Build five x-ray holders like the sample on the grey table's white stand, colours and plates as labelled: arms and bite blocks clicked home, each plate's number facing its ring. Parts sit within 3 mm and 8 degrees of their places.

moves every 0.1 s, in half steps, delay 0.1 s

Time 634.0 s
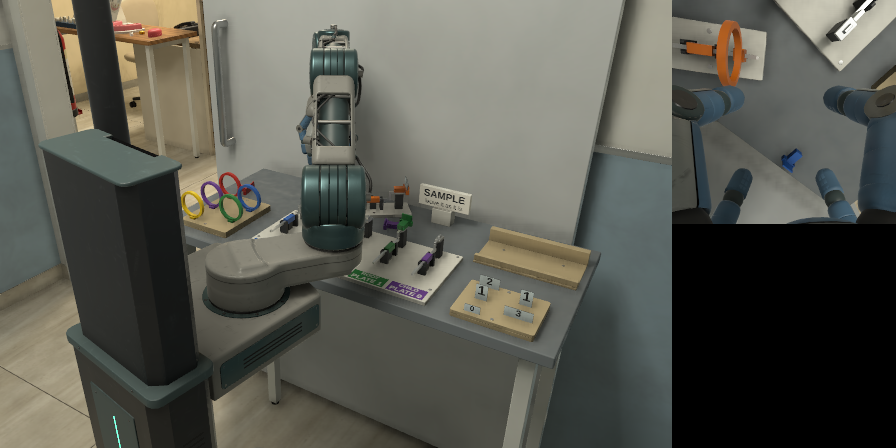C528 R494638616498600497416500554103t500439658i561500657m500561658r439500658e501572544

R447536572
R455544562504500499500
R467554548504500499500
R477556534
R488548518e490528517
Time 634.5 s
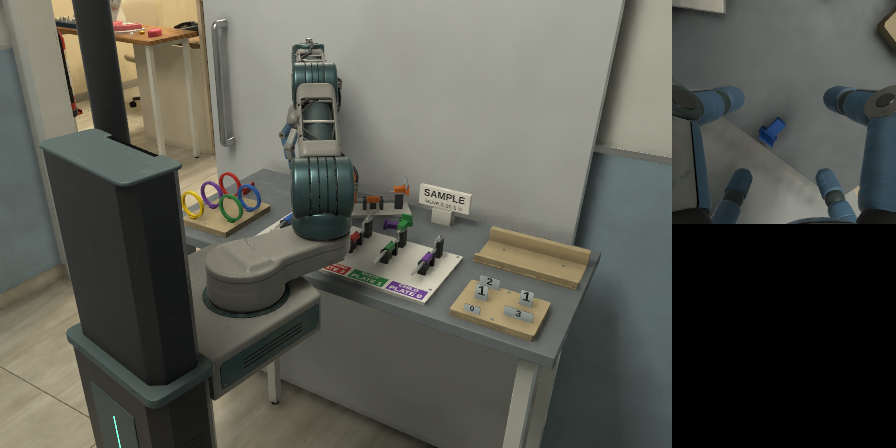C528 R482650633500600499416500554103t500439658i561500657m500561658r439500658e491582561

R497536507e499524506
R500518500e500508500
Re501498497
hold
R502500499
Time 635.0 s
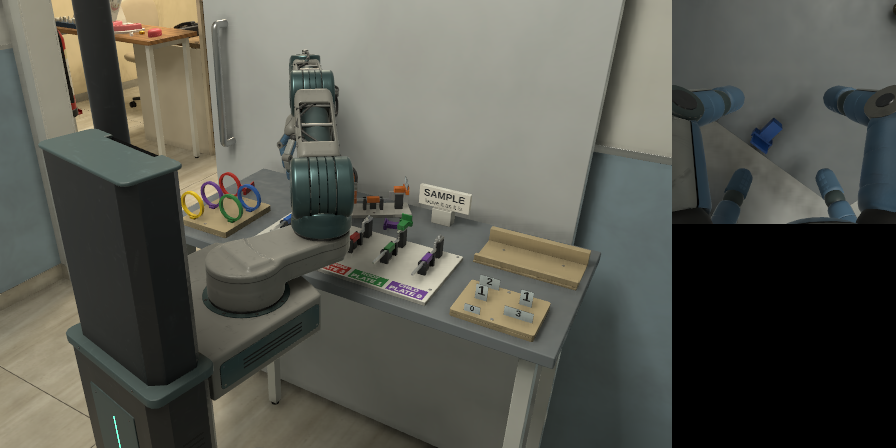C528 R481656635500600500416500554103t500439658i561500657m500561658r439500658e489586563

hold
hold
R500510500
R502522499500498500500
R502540499500496500500
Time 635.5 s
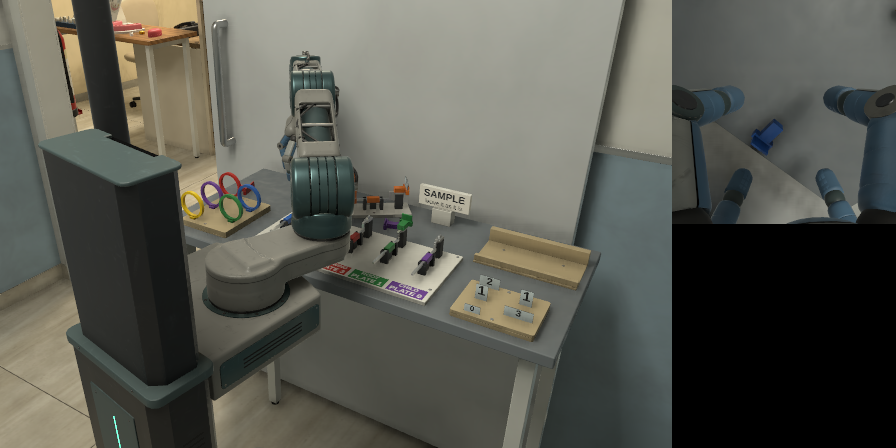C528 R481658635500600500416500554103t500439658i561500657m500561658r439500658e489587563

R502550499500496500500
R502542499
R502528499
R500514500
hold
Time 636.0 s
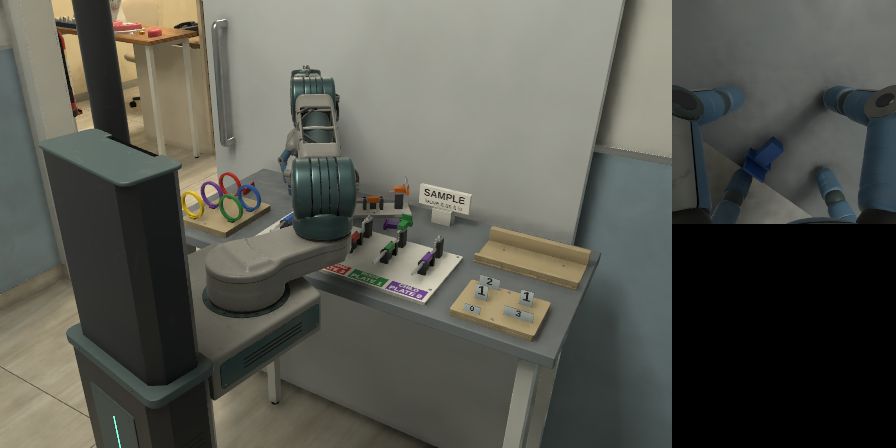C528 R481668634500600500415500552103t500439658i561500657m500561658r439500658e489590564

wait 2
Rt500512500i488500500m500488500r512500500
hold
Rt500512500i488500500m500488500r512500500
Rt500512500i488500500m500488500r512500500
Rt500512500i488500500m500488500r512500500
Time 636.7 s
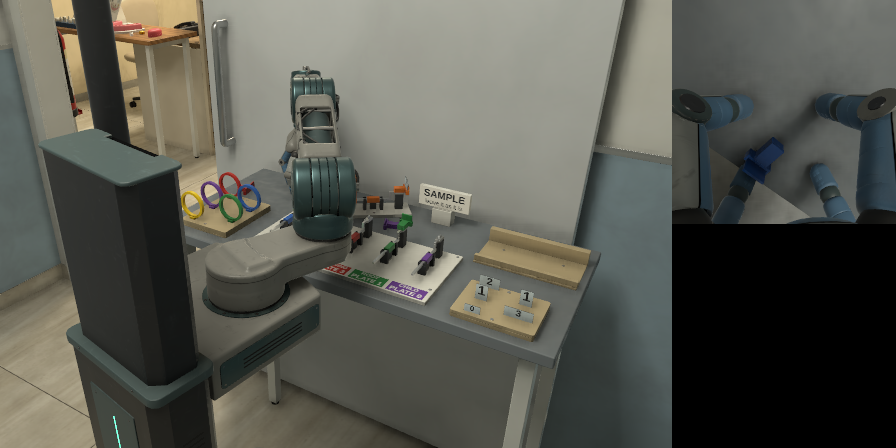C528 R481668634500600500415500552081t500451658i550500658m500550658r450500658e489590564

Rt500513500i488500500m500487500r513500500
Rt500506500i488500500m500488500r512500500
Rt500506500i495500500m500494500r506500500
Rt500501500m500498500r502500500
Rt500506499i494500498m500493498r507500498
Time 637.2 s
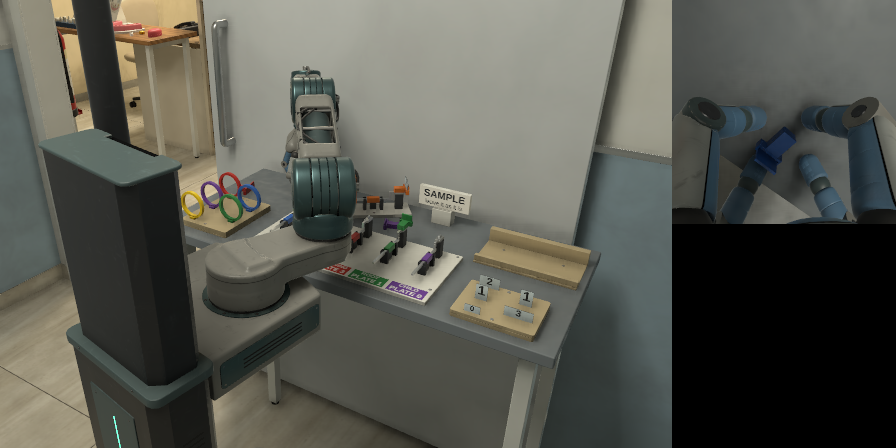C528 R481668634500600500415500552050t500465658i534500658m500534658r466500658e489590564

Rt500501500i499500500m500498500r502500500
Rt500505499i493500498m500493498r507500498
Rt500499500i500500501m500501500r499500500
hold
Ri502500501m500503501r497500501
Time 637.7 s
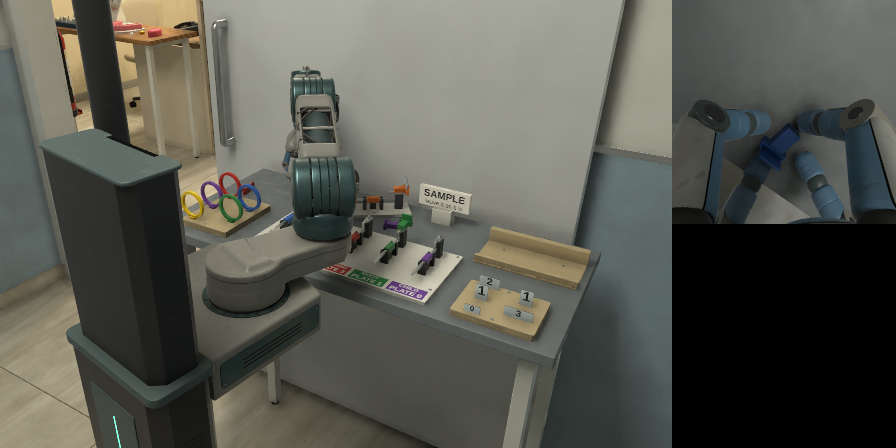C528 R481668634500600500415500552040t500470657i530500657m500529657r471500657e489590564

hold
R501500502500498500500
hold
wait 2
Rt500508500i496500501m500495501r504500501
hold
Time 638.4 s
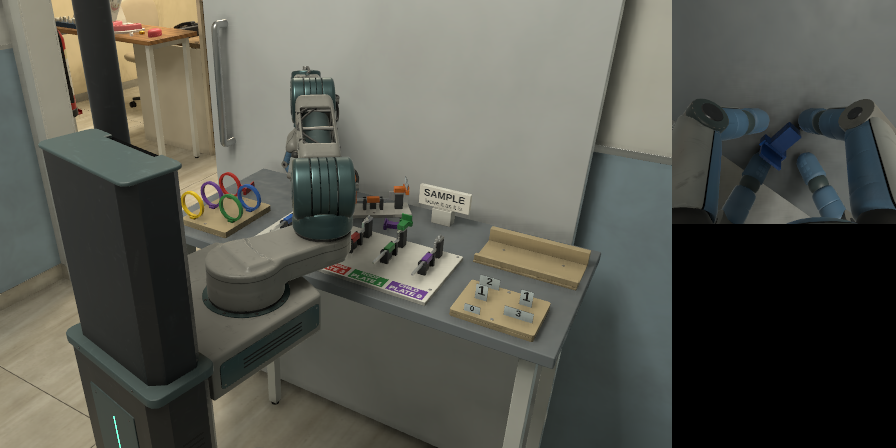C528 R481668635500600500414500551045t500468657i532500658m500532657r468500658e489591564

Ri496500501m500495500r504500501
Ri495500500m500495499r504500501
Ri494500499r504500500
Ri493500499r504500500
Ri493500499m500499500r505500500
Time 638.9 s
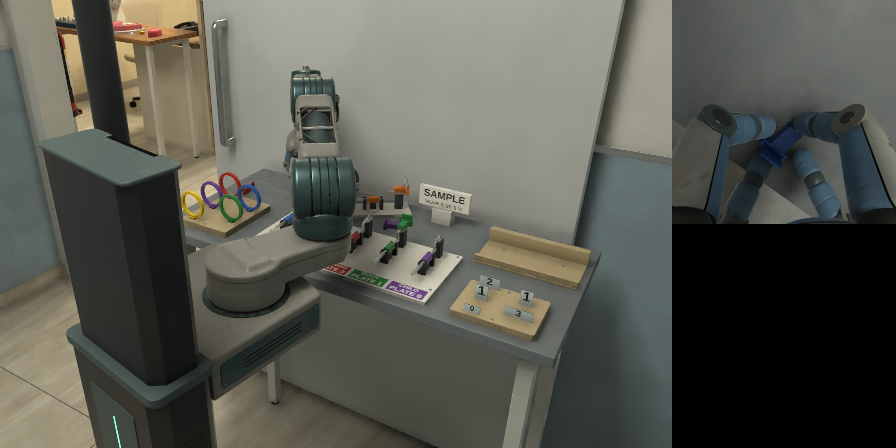C528 R481668635500600500414500551030t500476657i526500658m500525658r473500659e489591564

Rr505500500
Ri493500498
Ri492500498r505500499
hold
hold
R500492500
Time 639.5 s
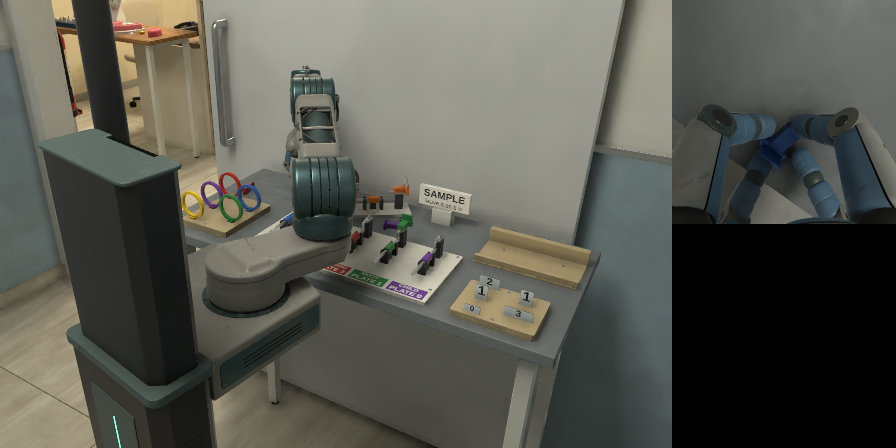C528 R481667635500600500414500551029t500476657i523500659m500524658r473500660e489590564

R501476497
R502452492e504482488
R502434482e505470479
R502432467e508462466
R501442451i494500498e510458454
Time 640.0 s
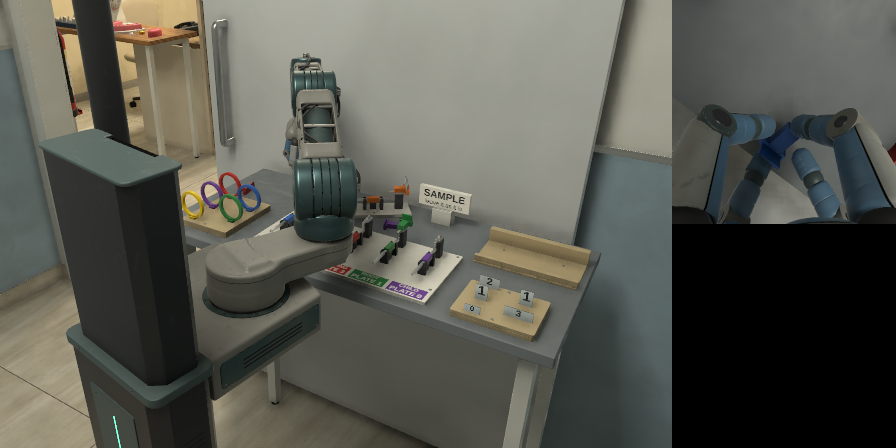C528 R481657632500600500414500551029t500476657i522500659m500524658r473500661e490586561

R503456436e515460439
R504468423
R506480412
R506490405500498500500
R505498400
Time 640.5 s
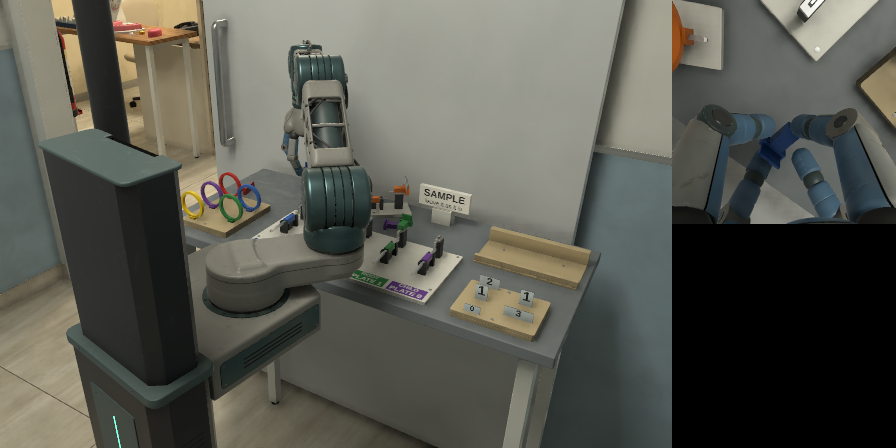C528 R482648612500600501414500551029t500476657i522500659m500524658r473500661e494575544

R504500398
R504500406
R502500417
R503502440
R502502463
